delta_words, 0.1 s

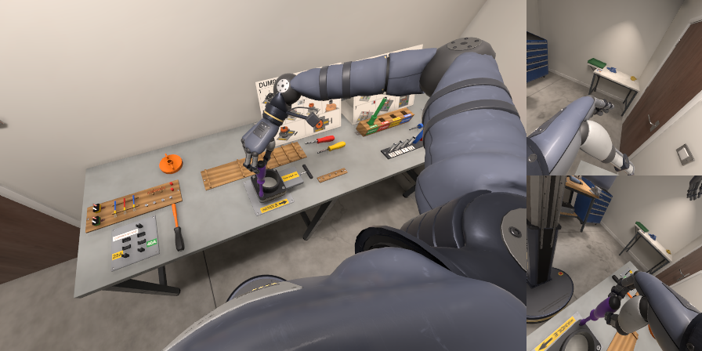R -8 486 346, -2 99 -11, -73 -9 -68, 20, tips 14 29 124, 23 65 125, 6 63 125, -11 43 56, -22 42 51. L -505 152 99, -65 54 53, 63 0 78, 96, tips 15 12 123, 21 -106 124, 4 -106 125, -13 -107 122, -28 -104 102. Base. Head -22 57. Camera 1614, 0 84 54, 100 0 0

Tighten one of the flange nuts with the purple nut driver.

R right 2 down 5 near 1 tipaway 0 close 15t503526490i498481493m500492497r500500500l500500500 L right 2 up 1 near 1 tipaway 0 B500500500 E501499
